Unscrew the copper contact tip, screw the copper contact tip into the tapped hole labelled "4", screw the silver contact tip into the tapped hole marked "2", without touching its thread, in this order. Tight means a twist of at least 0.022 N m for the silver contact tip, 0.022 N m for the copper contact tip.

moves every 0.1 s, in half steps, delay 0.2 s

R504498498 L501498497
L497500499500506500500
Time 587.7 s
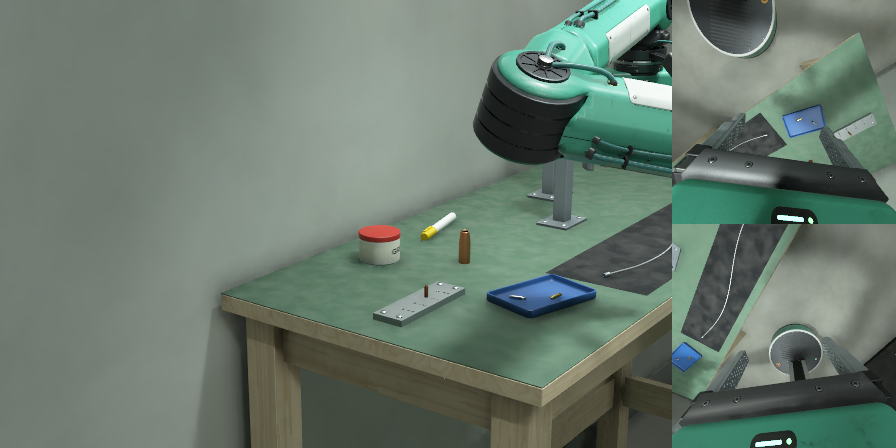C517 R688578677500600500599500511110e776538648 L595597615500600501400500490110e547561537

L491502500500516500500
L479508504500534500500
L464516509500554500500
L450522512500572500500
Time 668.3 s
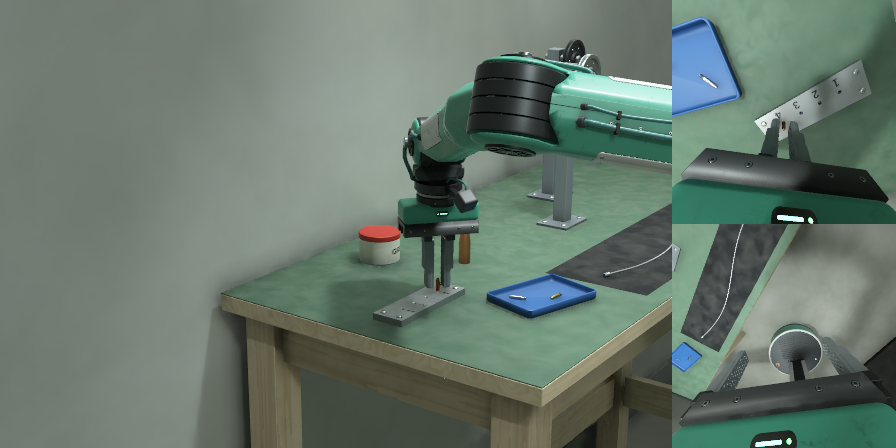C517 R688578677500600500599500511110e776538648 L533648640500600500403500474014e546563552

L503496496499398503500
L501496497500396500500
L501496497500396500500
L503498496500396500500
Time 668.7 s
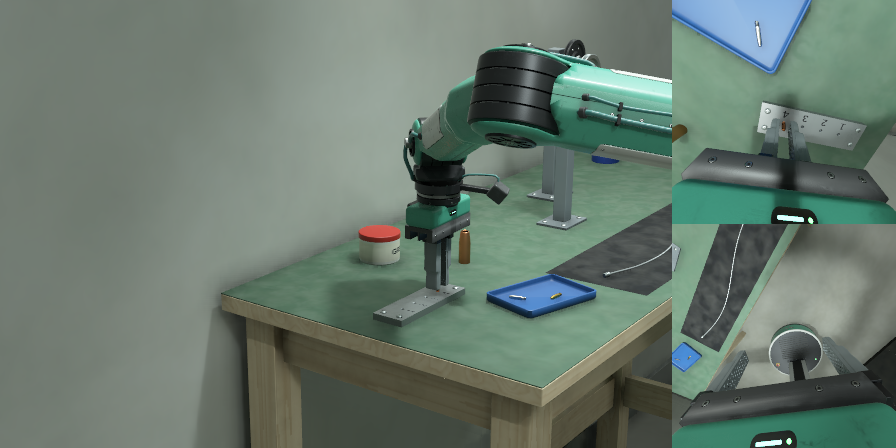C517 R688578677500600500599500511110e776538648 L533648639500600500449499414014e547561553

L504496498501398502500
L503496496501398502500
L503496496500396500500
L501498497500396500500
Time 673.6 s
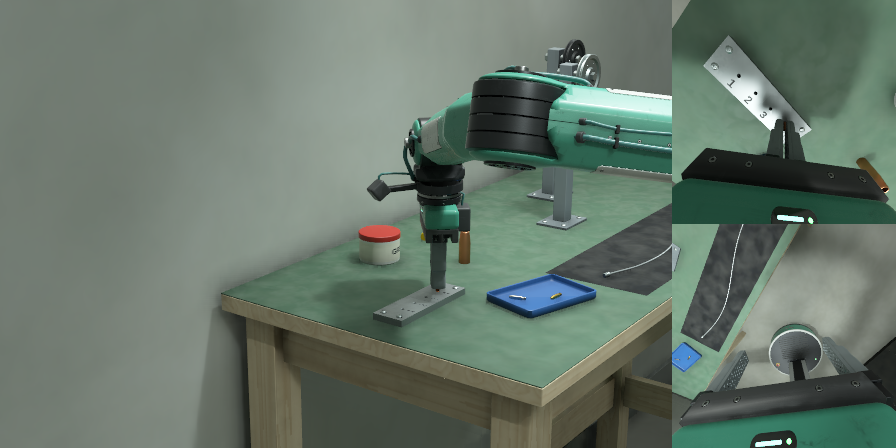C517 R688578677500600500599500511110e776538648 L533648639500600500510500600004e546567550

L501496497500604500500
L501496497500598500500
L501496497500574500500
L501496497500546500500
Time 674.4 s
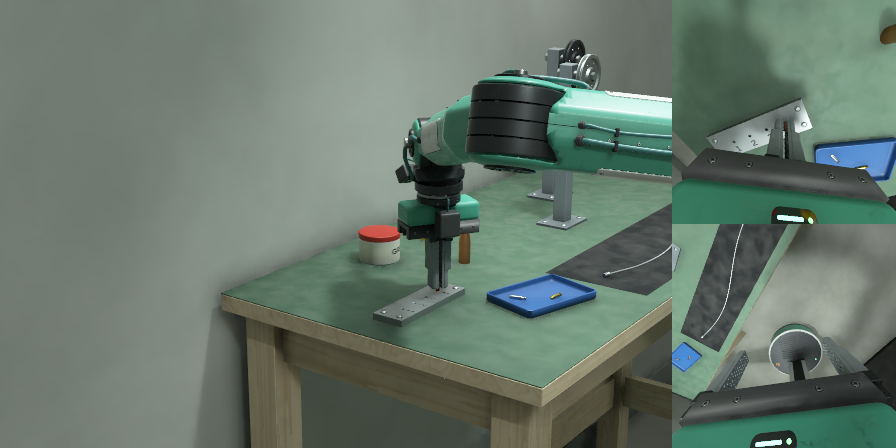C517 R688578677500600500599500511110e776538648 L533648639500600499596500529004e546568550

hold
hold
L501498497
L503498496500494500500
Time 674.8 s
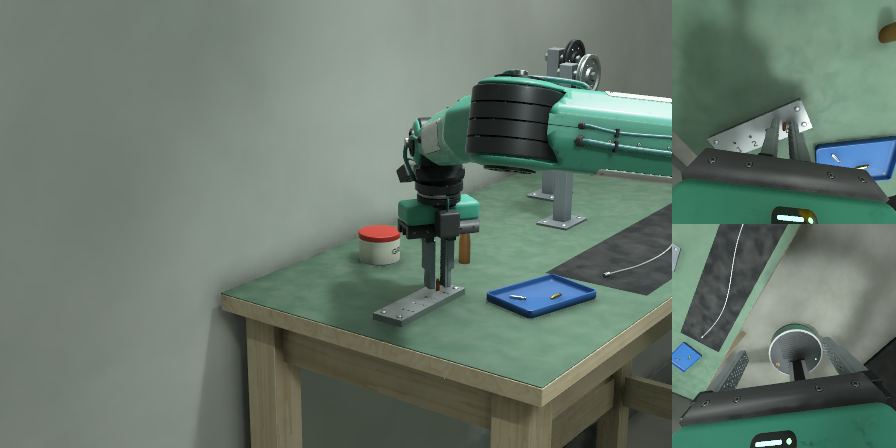C517 R688578677500600500599500511110e776538648 L533648639500600500596500528014e546568550

L503496496500464500500
L503496496500430500500
L502496499500408500500
L502496499501400502500
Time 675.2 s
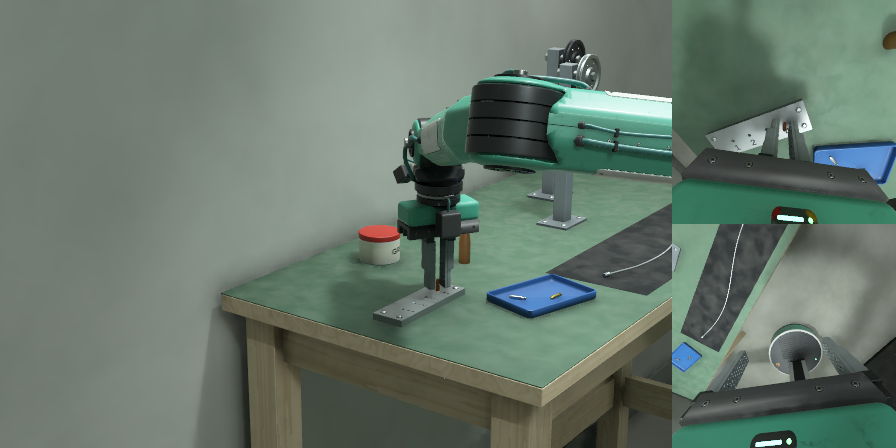C517 R688578677500600500599500511110e776538648 L533648639500600500592500539014e546568550

L504496498501398502500
L503498496500398500500e501496506
L501498497500398500500
L503498496498396501500
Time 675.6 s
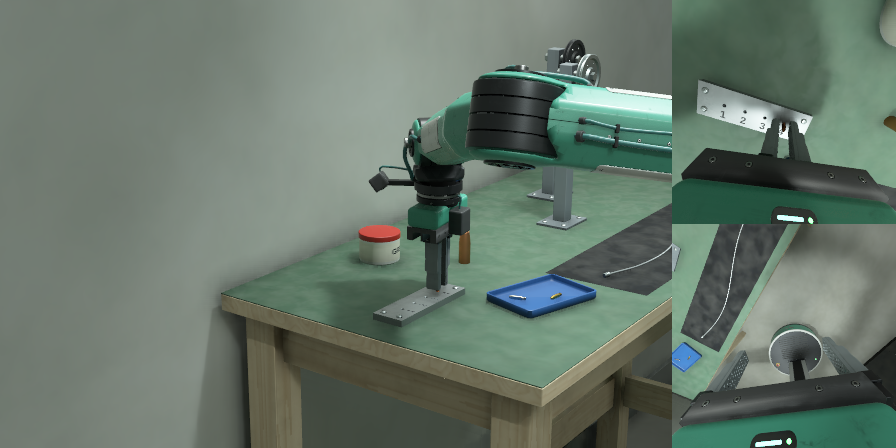C517 R688578677500600500599500511110e776538648 L533648640500600500542500591014e546567550

L503496496499396503500
L503496496501396502500
L503496496500398500500
L501496497500398500500
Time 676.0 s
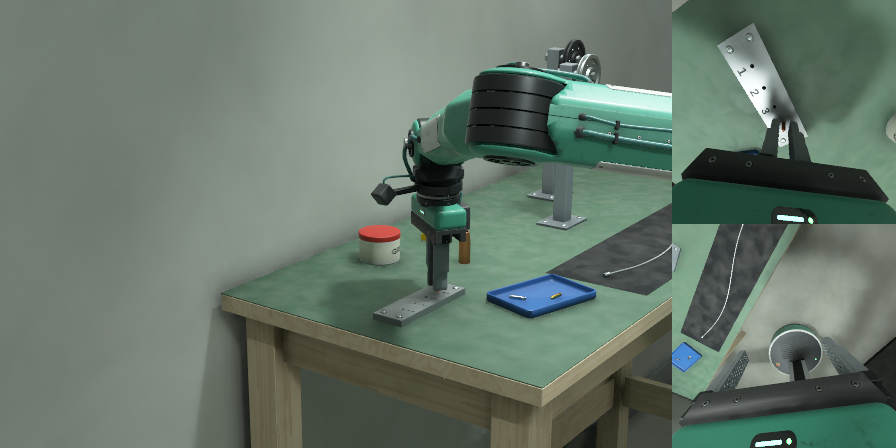C517 R688578677500600500599500511110e776538648 L533648639500600500466500594014e546566551

L502496499501396502500
L504498498501398502500
L503496496500398500500e501494511
L503496496500396500500
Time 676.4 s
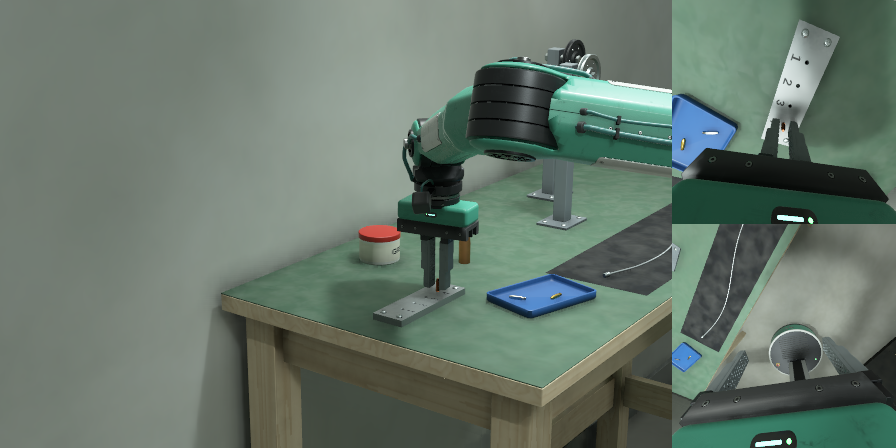C517 R688578677500600500599500511110e776538648 L533648639500600500409500542014e546564551

L501498497500396500500
L501498497500398500500
L503498496500398500500
L503496496500398500500
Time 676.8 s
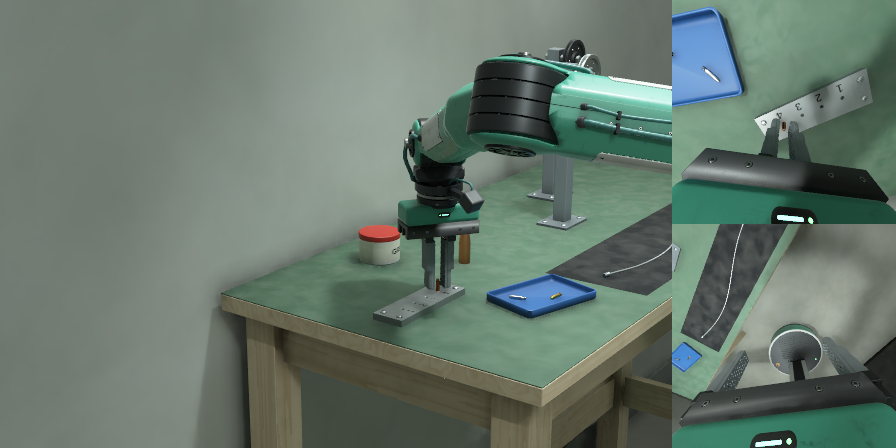C517 R688578677500600500599500511110e776538648 L533648640500600500406500465014e547563552

L503496496499396503500
L502496499499396503500
L504496498500396500500
L503496496500398500500
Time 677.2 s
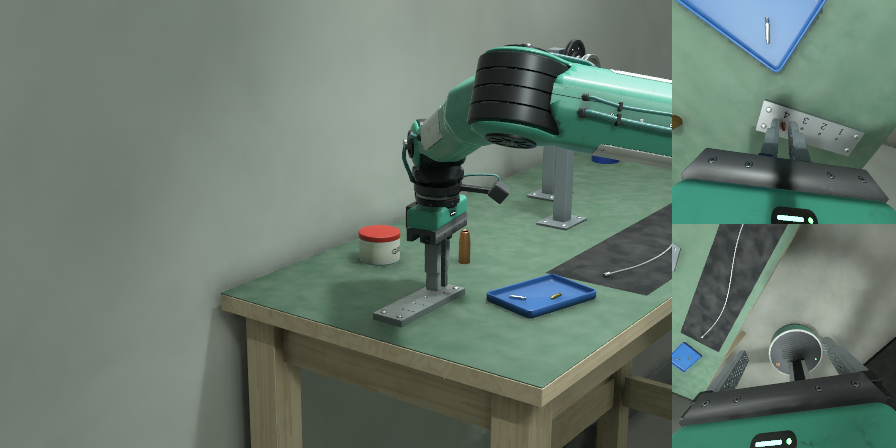C517 R688578677500600500599500511110e776538648 L533648639500600500458499409014e547560553

L501496497501398502500
L503498496501398502500
L503498496501398502500
L501496497501398502500
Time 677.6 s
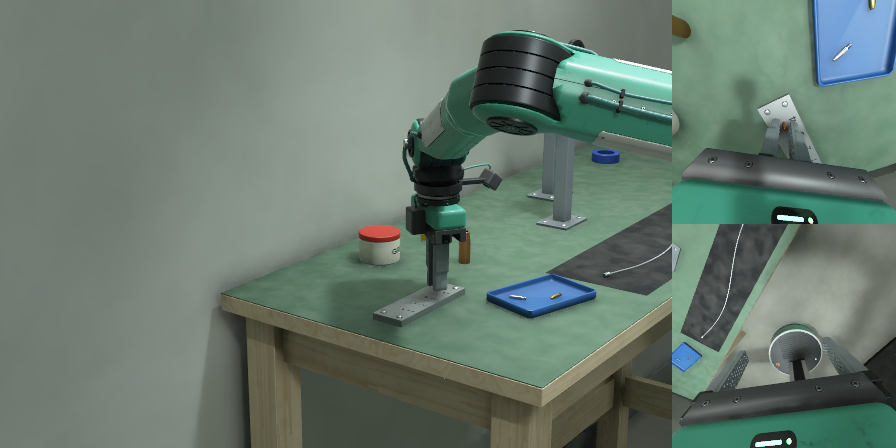C517 R688578677500600500599500511110e776538648 L533648639500600499535500406014e548557555

L502496499500396500500
L502496499500402500500
L503496496501426502500
L503496496501454502500
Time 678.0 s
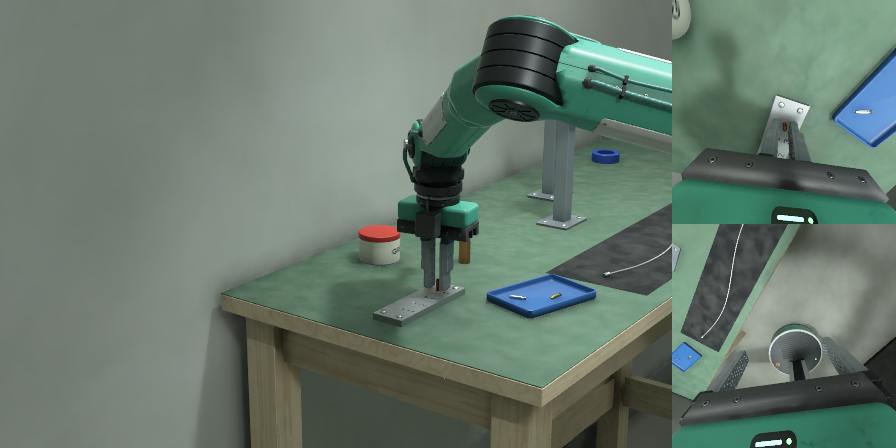C517 R688578677500600500599500511110e776538648 L533648640500600500591500458014e549553557

L503496496500478500500
hold
hold
L501498497500500500495
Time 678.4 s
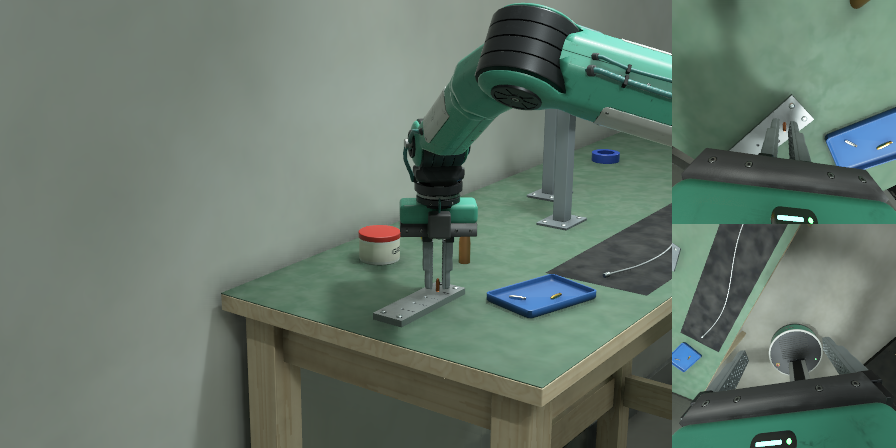C517 R688578677500600500599500511110e776538648 L533648639500600500600500497014e550551558

hold
L504496498500500500497
hold
hold
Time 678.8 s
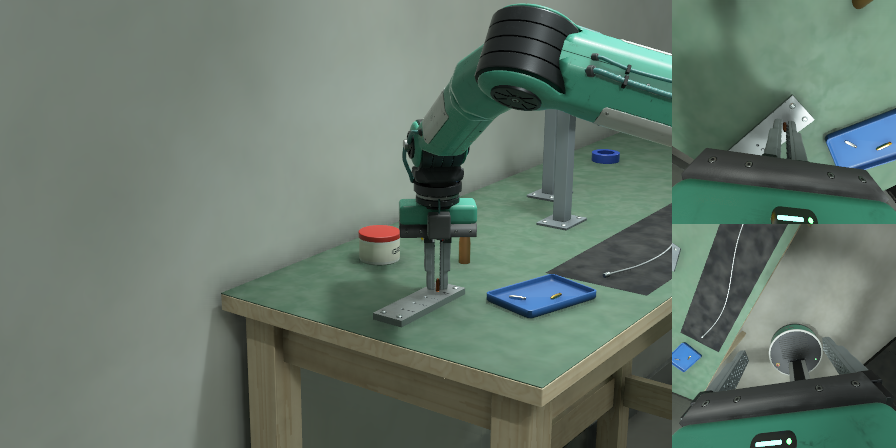C517 R688578677500600500599500511110e776538648 L533648639500600500600500497008e550551558

hold
L501496497501500502497
hold
hold
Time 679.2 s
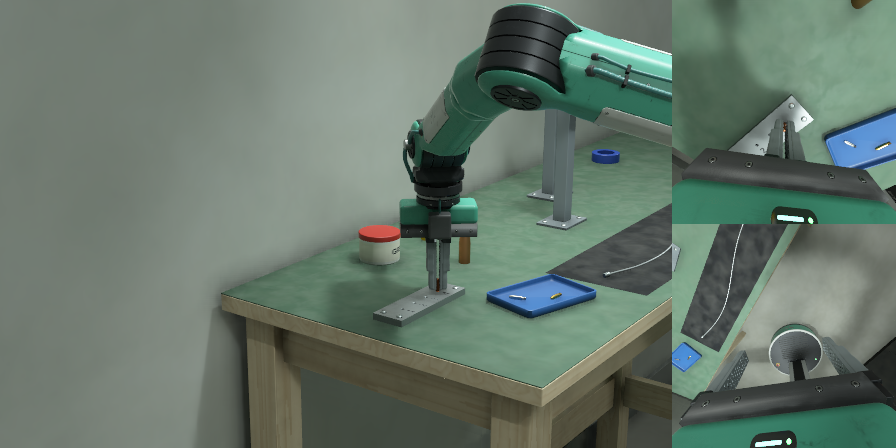C517 R688578677500600500599500511110e776538648 L533648639500600500600500497004e550551558

L501496497500536500504e499504507
L501496497500574500500
L501496497500592500500
L501496497500600500500
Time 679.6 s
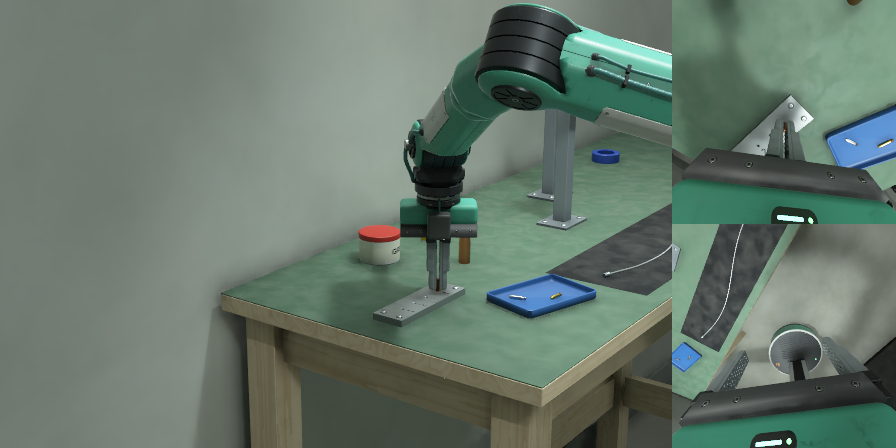C517 R688578677500600500599500511110e776538648 L533648639500600500599500486004e550551558

L501496497502602499500
L501496497502602499500
L501496497500604500500
L501496497500604500500
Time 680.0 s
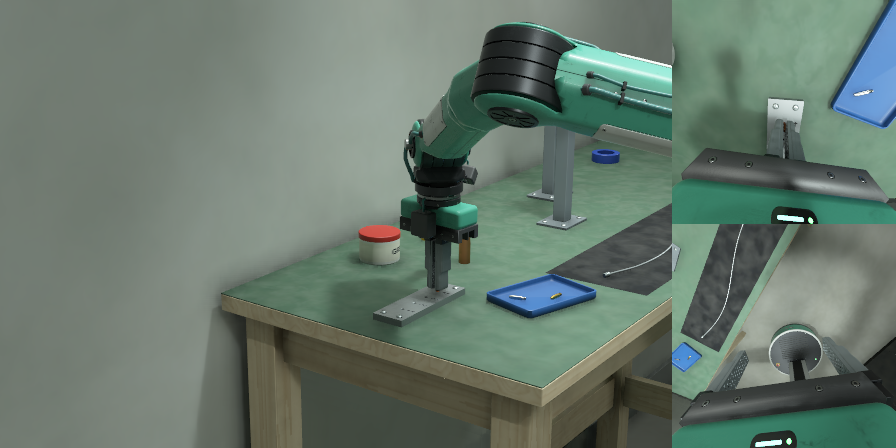C517 R688578677500600500599500511110e776538648 L533648639500600500564500423004e548556555

L501496497500602500500
L501496497500602500500
L501496497500604500500
L501496497500604500500
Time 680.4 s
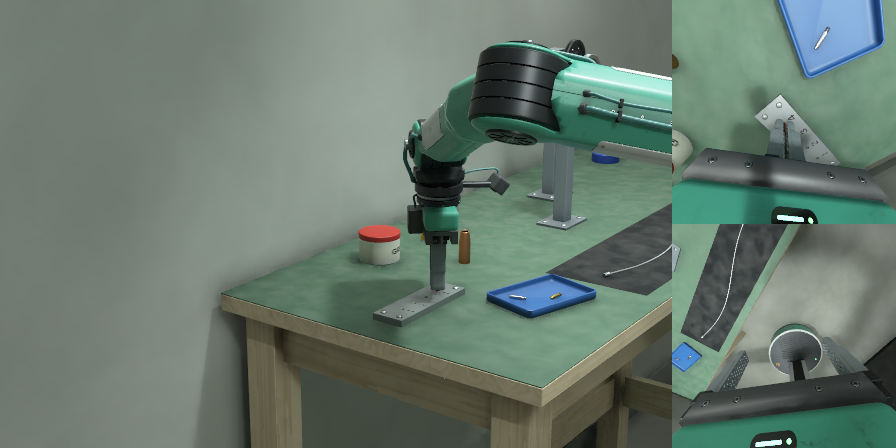C517 R688578677500600500599500511110e776538648 L533648639500600500490500400004e547560553

L501496497500602500500
L501496497500602500500
L501496497500604500500
L501496497498604501500
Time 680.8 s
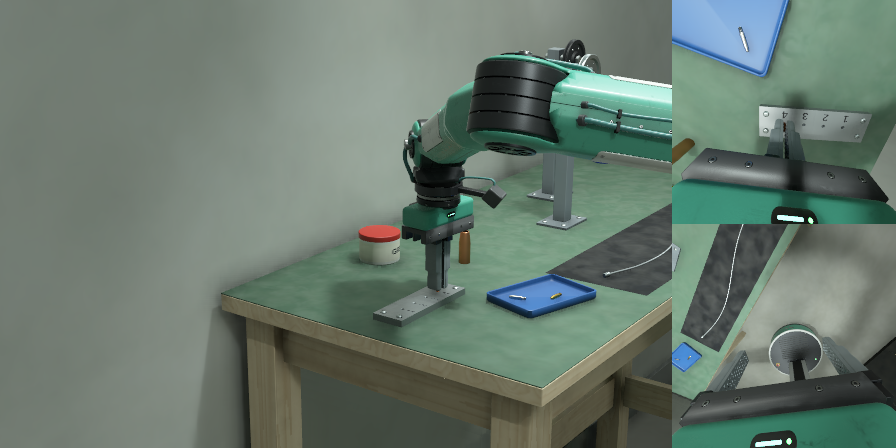C517 R688578677500600500599500511110e776538648 L533648639500600500423500437004e546563552

L501496497498602501500
L501496497500602500500
L501496497500602500500
L501496497500604500500
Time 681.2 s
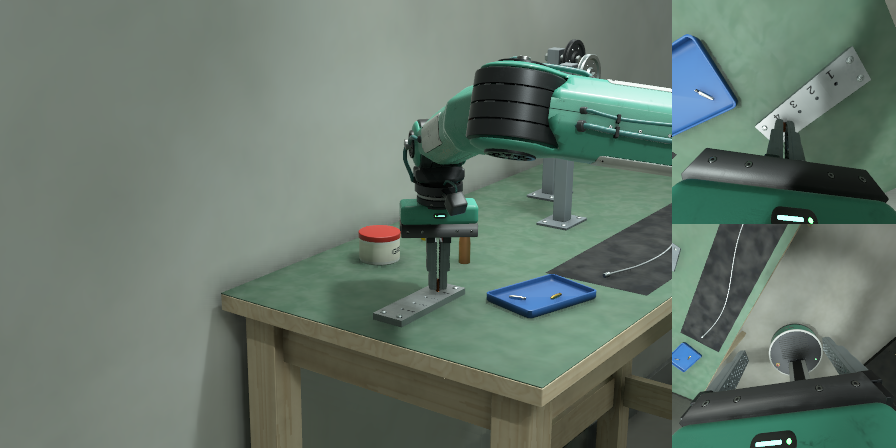C517 R688578677500600500599500511110e776538648 L533649639500600500401500510004e546565551

L501496497500602500500
L501496497500604500500
L501496497500602500500
L501496497500602500500
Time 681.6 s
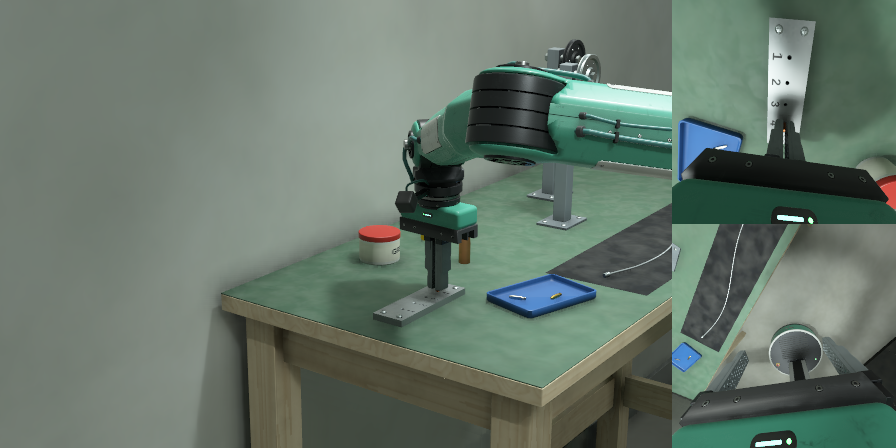C517 R688578677500600500599500511110e776538648 L533649639500600500437500578004e546566551

L501496497500602500500
L501496497501604502500
L501496497503604501500
L501496497500604500500
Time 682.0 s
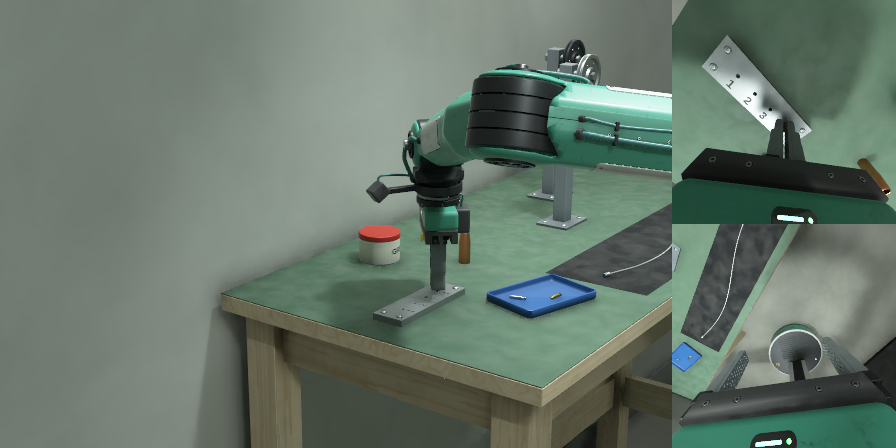C517 R688578677500600500599500511110e776538648 L533649639500600499510501599004e546567551

L501496497500602500500
L501496497500596500500
L501496497500574500500
L501496497500546500500
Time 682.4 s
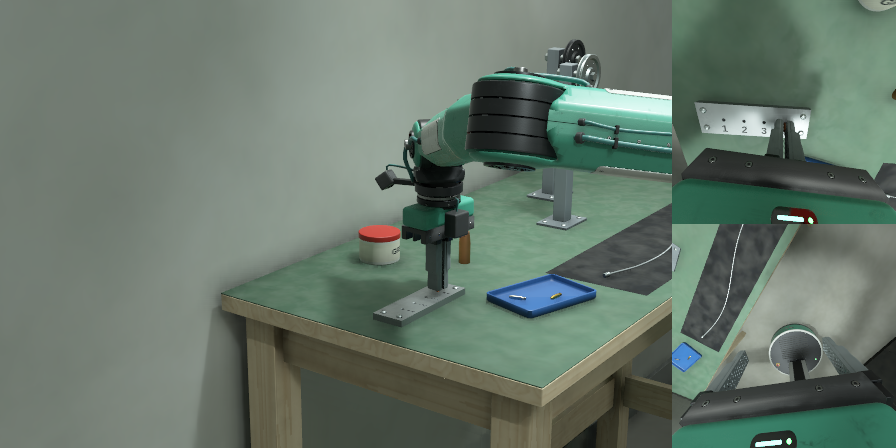C517 R688578677500600500599500511110e776538648 L533649639500600500578500563004e546568550

L501496497500522500500
hold
hold
L501496497501500502510
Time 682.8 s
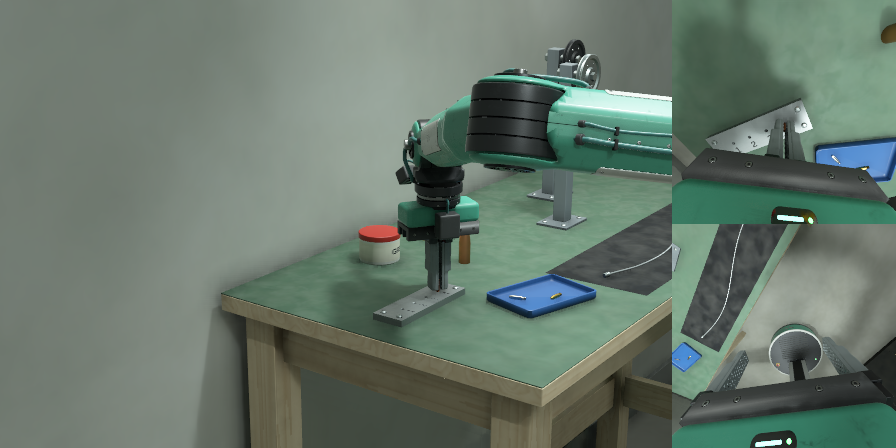C517 R688578677500600500599500511110e776538648 L533649639500600500596500528004e546568550

hold
L501496497500498500500
hold
L504496498500494500500
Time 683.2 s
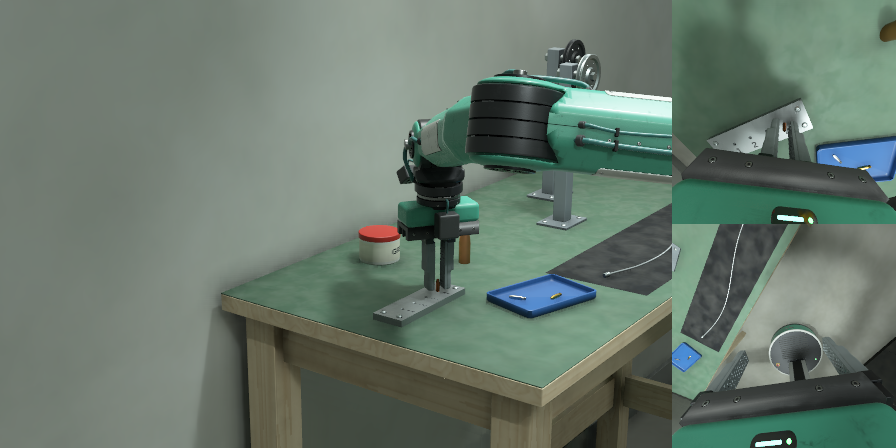C517 R688578677500600500599500511110e776538648 L533648639500600500596500527014e546568550

L504496498500464500500
L504496498500430500500
L502496499501408502500e501496506
L501496497499400503500
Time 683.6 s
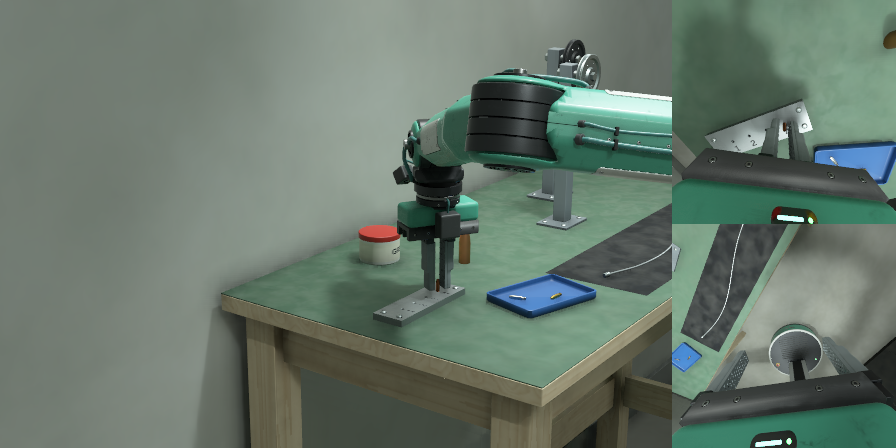C517 R688578677500600500599500511110e776538648 L533648639500600500592500539014e546568550

L503498496498398501500
L504496498500396500500
L503496496501396502500
L503496496501396502500
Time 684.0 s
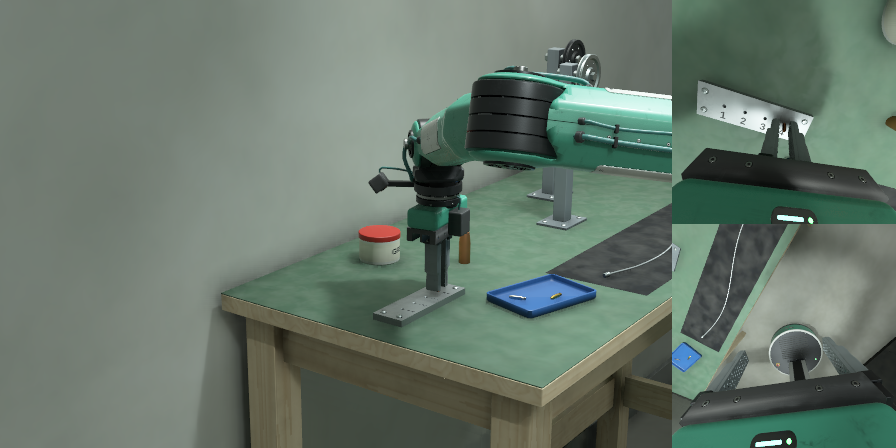C517 R688578677500600500599500511110e776538648 L533648639500600499543501590014e546567551

L503498496500398500500
L501496497500398500500e502492508
L501496497498396501500
L503498496498396501500
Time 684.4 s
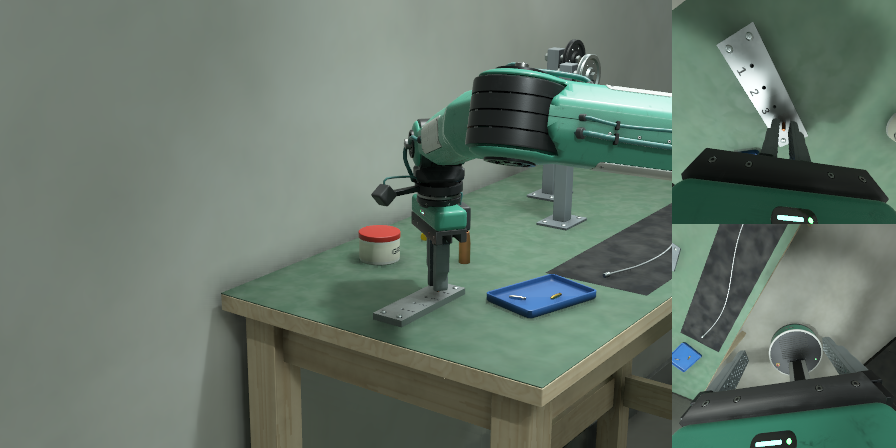C517 R688578677500600500599500511110e776538648 L533648639500600500466500594014e546566551

L503498496501396502500
L504496498501398502500
L501496497500398500500e502492508
L501496497500396500500
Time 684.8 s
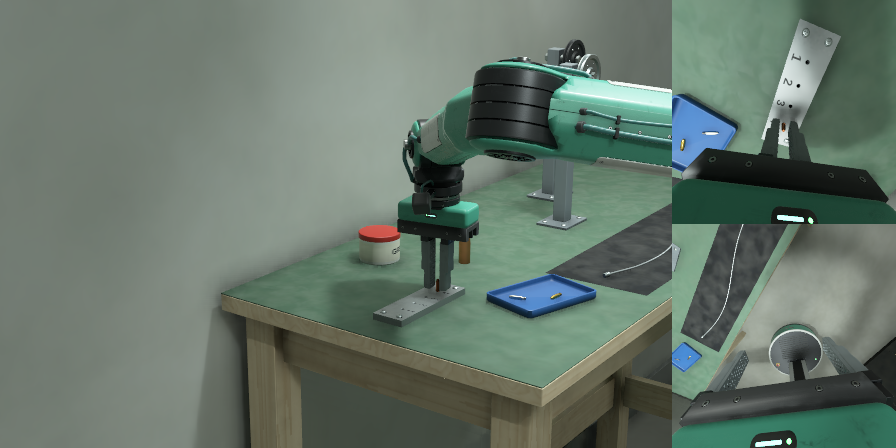C517 R688578677500600500599500511110e776538648 L533649639500600500409500542014e546565551

L503498496500396500500
L504496498499396503500
L503496496499398503500
L503496496500398500500
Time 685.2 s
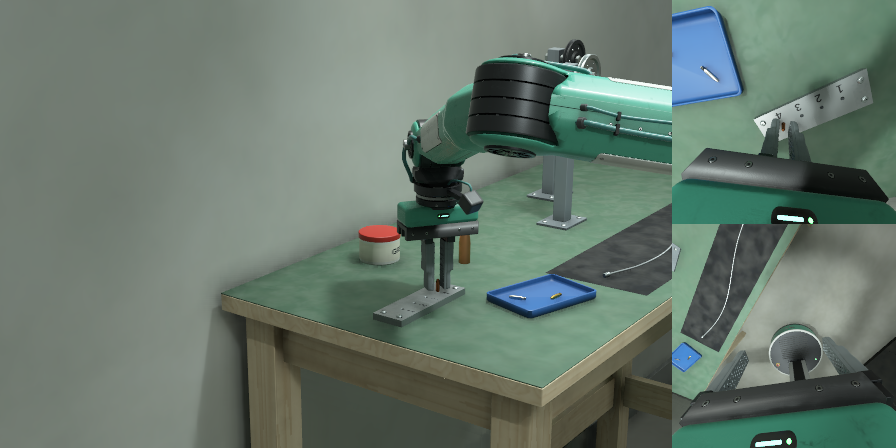C517 R688578677500600500599500511110e776538648 L533648639500600500406500465014e546563552

L501496497500396500500
L501496497501396502500
L504496498501398502500
L504496498501398502500
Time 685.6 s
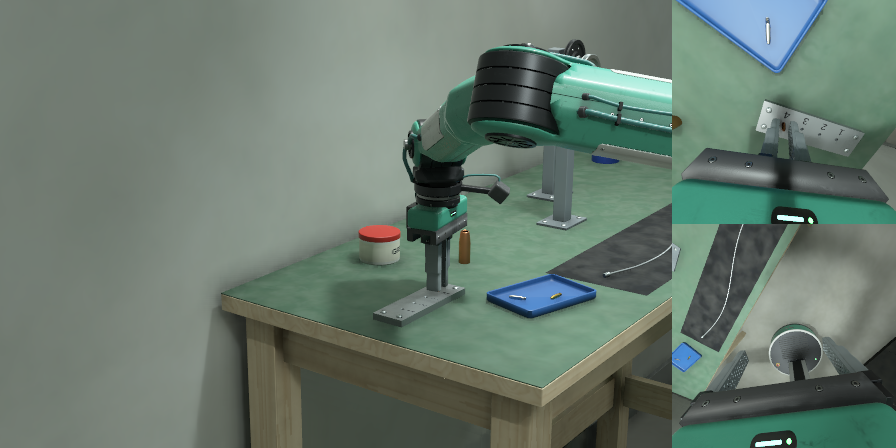C517 R688578677500600500599500511110e776538648 L533648639500600499458499409014e547560553

L501496497500398500500
L503498496500396500500
L503498496501396502500
L503496496501396502500
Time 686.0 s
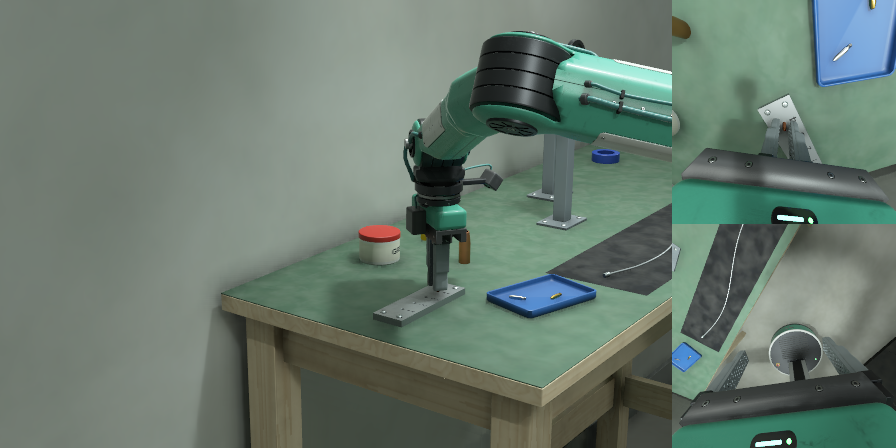C517 R688578677500600500599500511110e776538648 L533648639500600499534500406014e548557554

L501496497501398502500
L501496497500402500500
L504496498500426500500
L502496499501454502500
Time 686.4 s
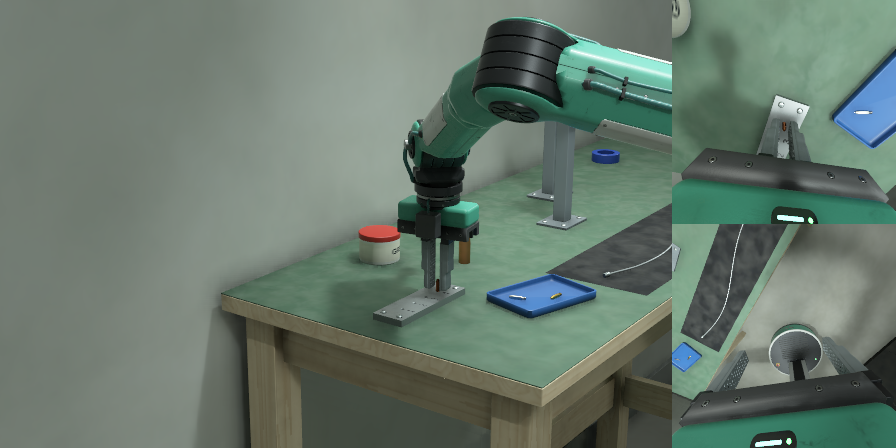C517 R688578677500600500599500511110e776538648 L533648639500600500591500458014e549554556

L503496496500478500500
L503496496500494500500
hold
L501498497500500500495
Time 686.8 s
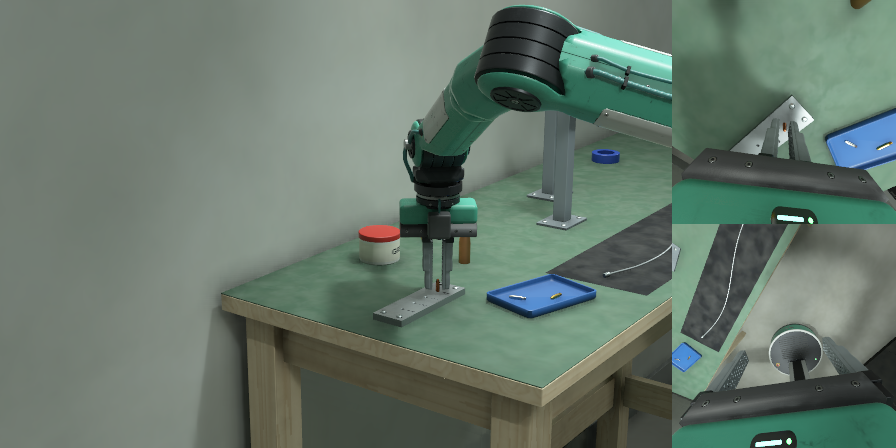C517 R688578677500600500599500511110e776538648 L533648639500600500600500497014e550551557

hold
L503496496500500500497
hold
hold
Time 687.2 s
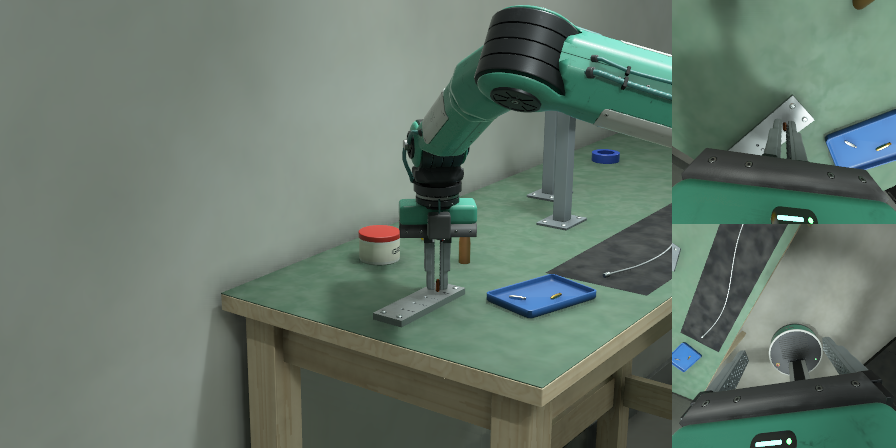C517 R688578677500600500599500511110e776538648 L533648639500600500600500497008e550551557

L501496497501500502497
hold
hold
L501496497500536500504
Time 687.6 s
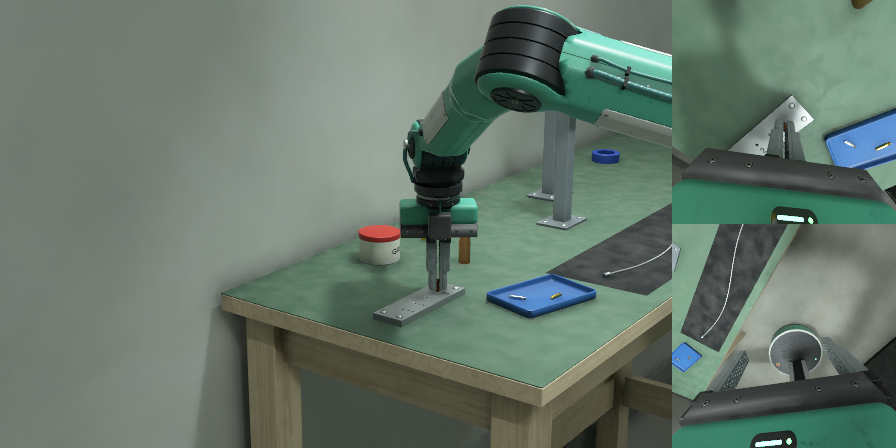C517 R688578677500600500599500511110e776538648 L533648639500600500600500497004e550551557

L502496499500572500500
L502496499500590500500
L502496499500598500500
L501496497500600500500
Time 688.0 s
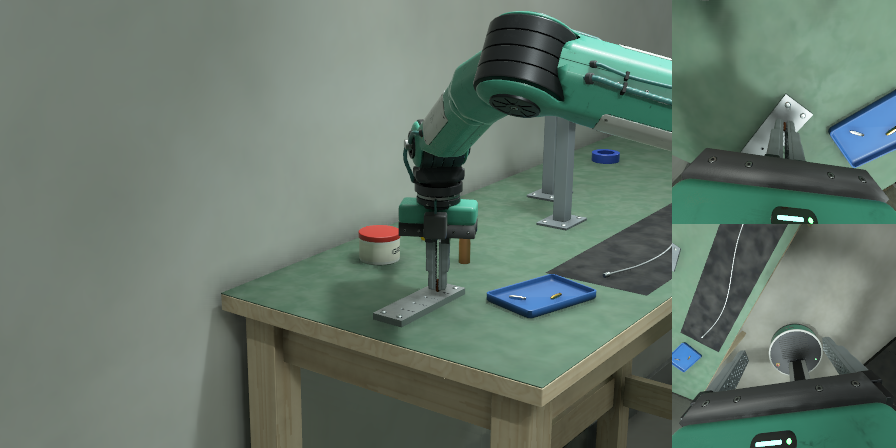C517 R688578677500600500599500511110e776538648 L533648639500600500596500471004e549553556

L501496497502600499500
L501496497501602497500
L501496497499602498500
L501496497500602500500
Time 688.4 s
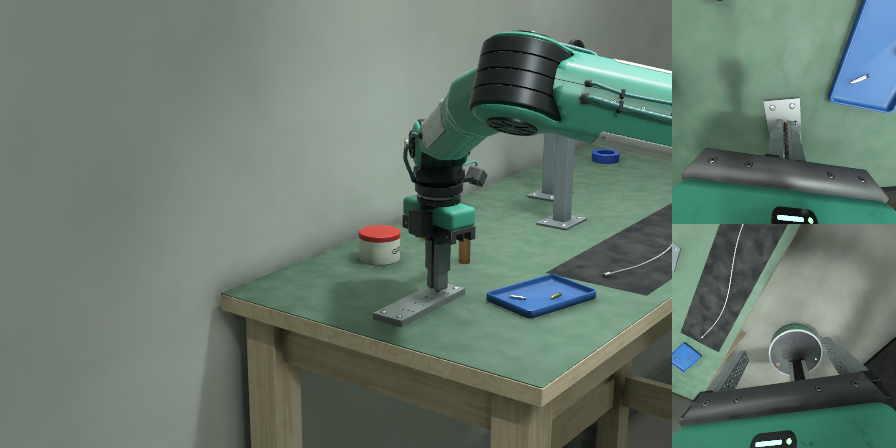C517 R688578677500600500599500511110e776538648 L533648639500600500550500413004e548558554

L502496499500600500500
L501496497500600500500
L503496496500600500500
L503496496500602500500
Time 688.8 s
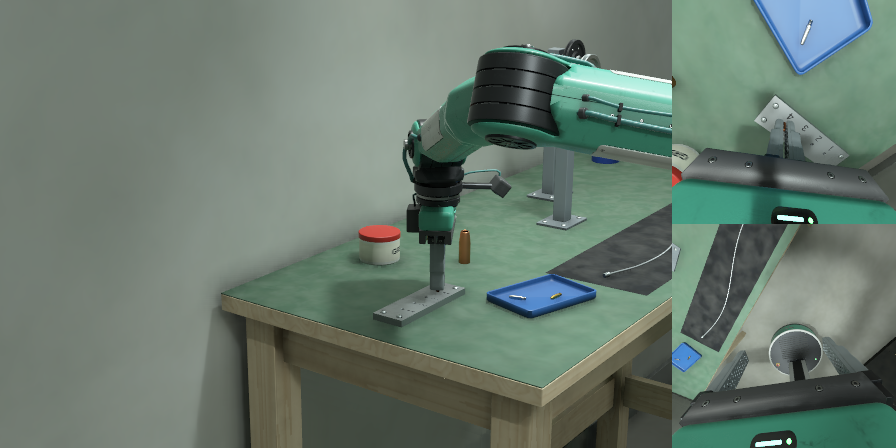C517 R688578677500600500599500511110e776538648 L533648639500600500475500403004e547561553

L503496496500602500500
L503496496499602498500
L501496497499602498500
L501496497500600500500
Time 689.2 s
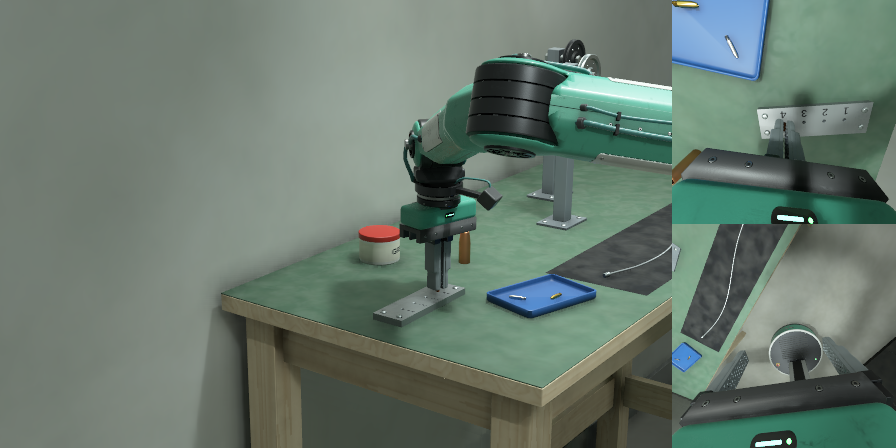C517 R688578677500600500599500511110e776538648 L533649640499600500414500448004e546564551

L501496497500596500500
L501496497500574500500
L501496497500546500500
L501496497501522502500
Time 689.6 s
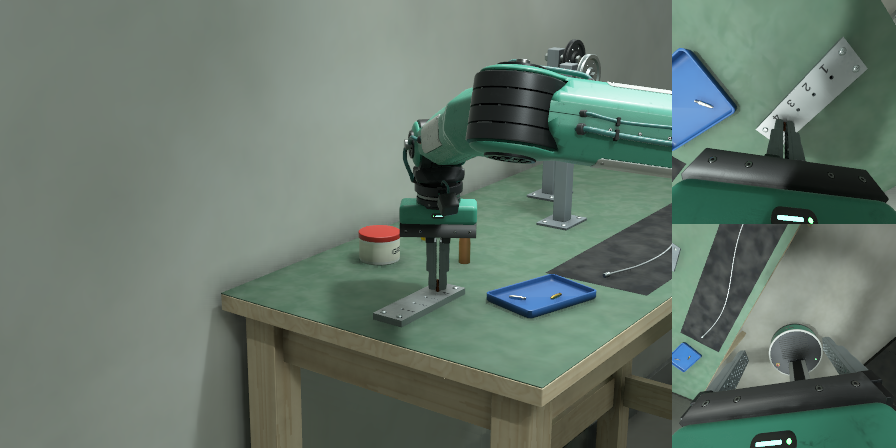C517 R688578677500600500599500511110e776538648 L533649640500600500402500521004e546565551

hold
hold
L501496497500500500514
hold
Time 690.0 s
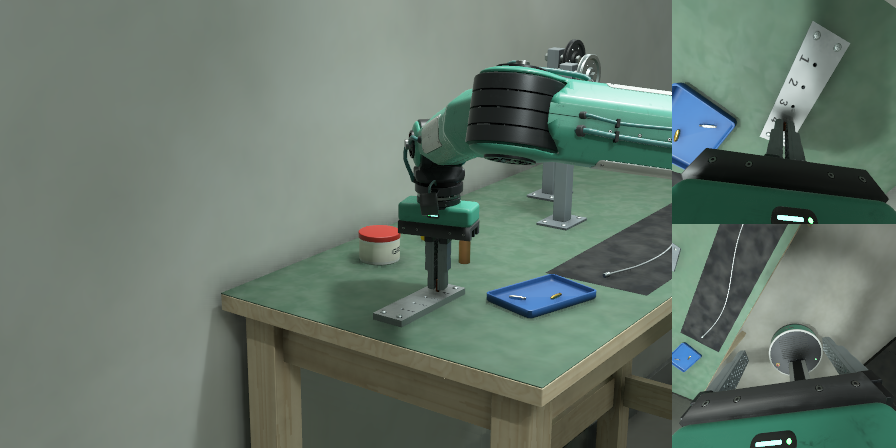C517 R688578677500600500599500511110e776538648 L533649639500600500409500541004e546566551

hold
hold
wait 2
L503490496
L503480496499496498500
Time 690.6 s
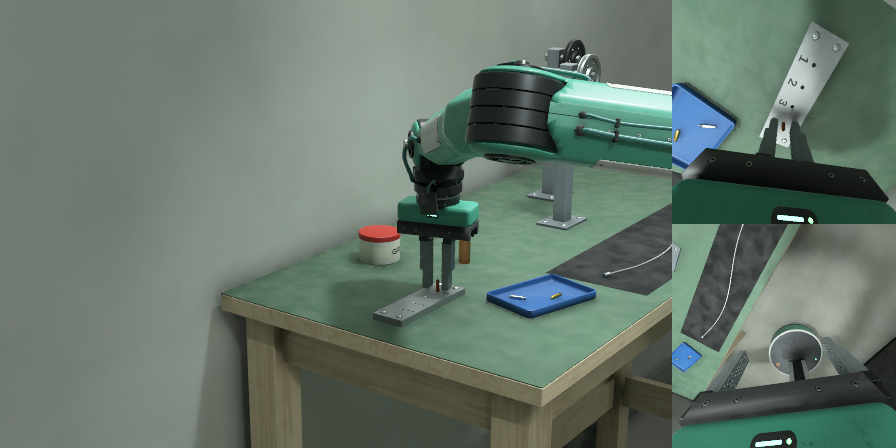C517 R688578677500600500599500511110e776538648 L533648639500600500409500542018e546566551

L504468495495480491500
L509456495491460482512
L526452494482440473500
L543456492472426467500
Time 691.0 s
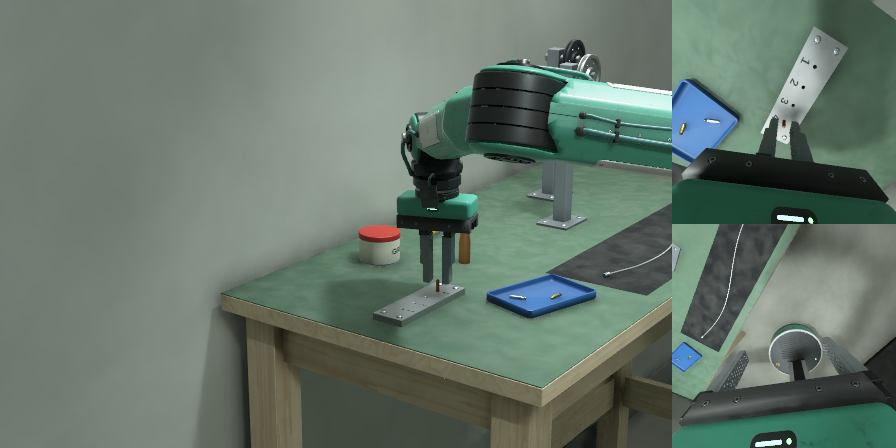C517 R688578677500600500599500511110e776538648 L533645639503600498407503536018e546565551

L555468490466420468500
L562476489460420469500
L566484489452424471500
L564492490446428474500
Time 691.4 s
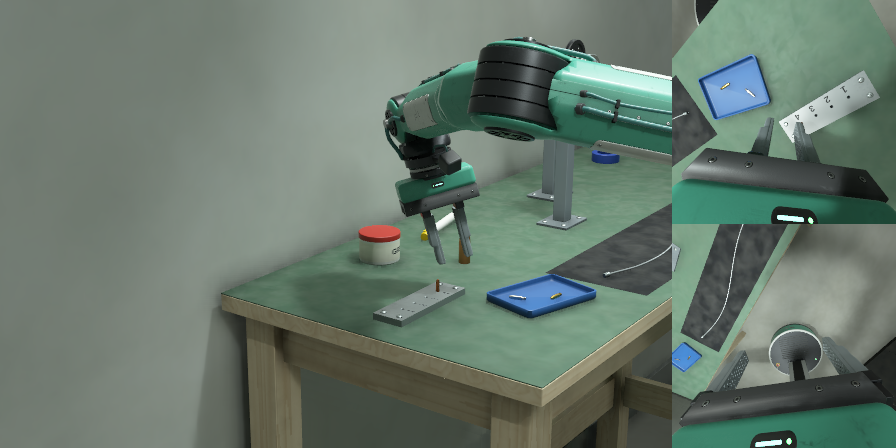C517 R688578677500600500599500511110e776538648 L541637638529595488405526481030e548559557

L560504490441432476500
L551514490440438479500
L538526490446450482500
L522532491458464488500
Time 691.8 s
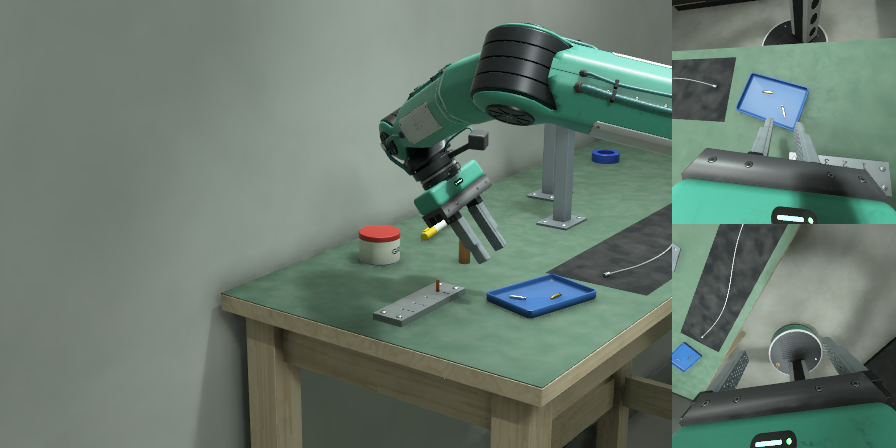C517 R688578677500600500599500511110e776538648 L554635636557579477438523425030e550557566

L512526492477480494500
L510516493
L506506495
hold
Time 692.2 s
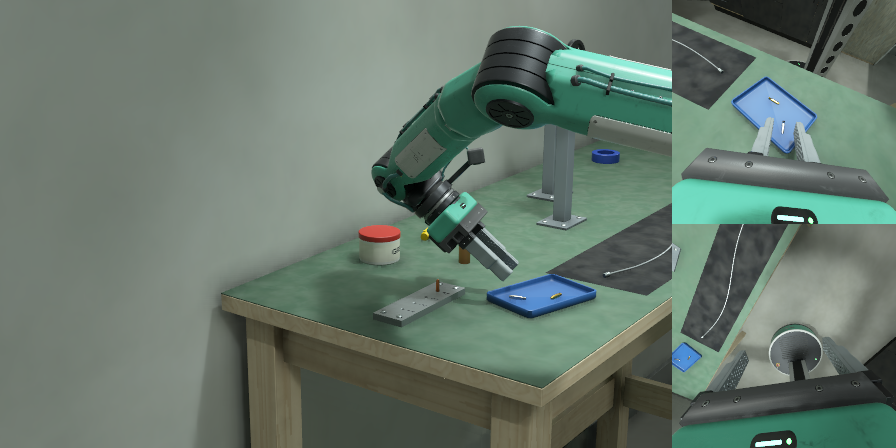C517 R688578677500600500599500511110e776538648 L560642635571564472464500407030e552560575

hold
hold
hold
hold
